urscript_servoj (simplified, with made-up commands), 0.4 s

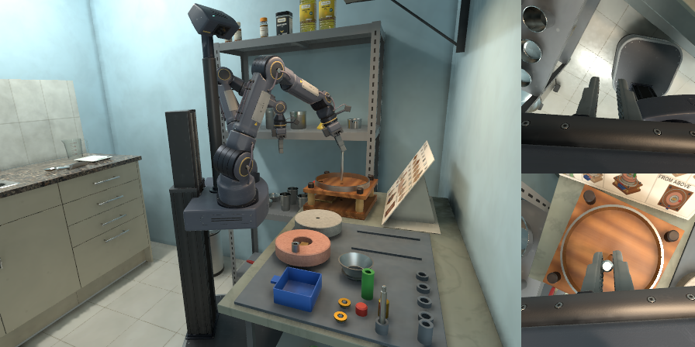R joints -51 39 -14 87 -29 50 53, 504 58 262, 43 0 -90, 0 -100 0, 12. L joints -6 -14 -22 129 -28 61 1, 252 336 211, 0 0 -100, 7 -100 0, 22. Torso joints 548. Base. Camera 180 -1244 503, -2 97 -25, 100 1 -5
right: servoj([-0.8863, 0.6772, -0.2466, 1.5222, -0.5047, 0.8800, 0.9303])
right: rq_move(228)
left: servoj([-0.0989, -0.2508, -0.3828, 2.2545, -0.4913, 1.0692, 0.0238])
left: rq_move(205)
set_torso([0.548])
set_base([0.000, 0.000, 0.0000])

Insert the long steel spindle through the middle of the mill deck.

right: servoj([-0.8810, 0.6924, -0.2540, 1.5494, -0.5136, 0.8377, 0.9450])
right: rq_move(255)
